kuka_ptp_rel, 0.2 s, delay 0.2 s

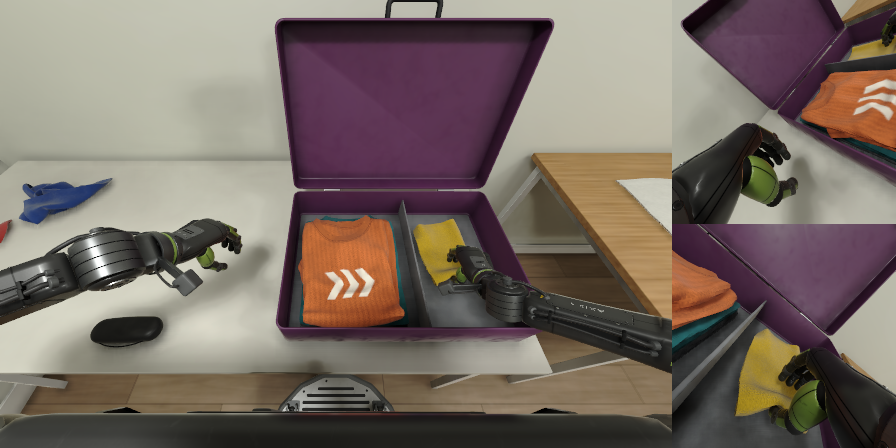R joints 34 70 -80 113 -12 -49 98, 432 -325 47, 26 -4 -96, 96 -8 26, 37, tips 15 21 124, 21 73 126, 4 73 125, -13 73 122, -27 75 109. L joints 32 81 -51 139 41 -48 45, 375 231 205, 12 -6 -99, -90 41 -13, 26, tips 15 -26 125, 21 -67 125, 4 -68 125, -13 -68 122, -28 -70 109. Torso joints 473. Base. Head 0 52. Camera 97 0 675, 62 0 -79, 0 -100 0

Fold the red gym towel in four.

R: PTP_REL {A1 0.87, A2 2.58, A3 0.17, A4 3.56, A5 3.93, A6 -0.57, A7 -2.16}
R: GRIP(36.7)
L: GRIP(26.3)
